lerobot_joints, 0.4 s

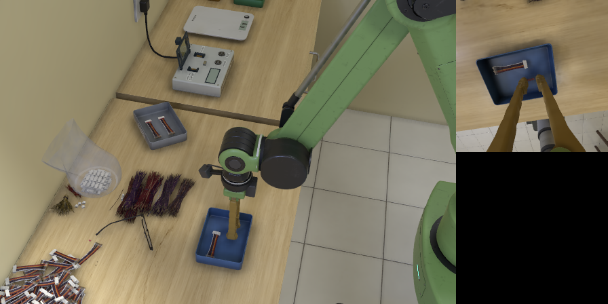R joints -2 31 156 0 89 1, 585 19 30, 0 0 -100, 2 -100 0, 19. Torso joints 189. Camera 427 957 1189, 14 -71 -69, -97 -22 3
{"j1.pos": -2.0, "j2.pos": 30.7, "j3.pos": 156.5, "j4.pos": 0.1, "j5.pos": 89.0, "j6.pos": 0.9, "grip.pos": 20, "t1.pos": 189.5}

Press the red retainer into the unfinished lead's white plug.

{"j1.pos": -2.3, "j2.pos": 31.0, "j3.pos": 156.7, "j4.pos": 0.1, "j5.pos": 89.1, "j6.pos": 0.6, "grip.pos": 12, "t1.pos": 189.4}
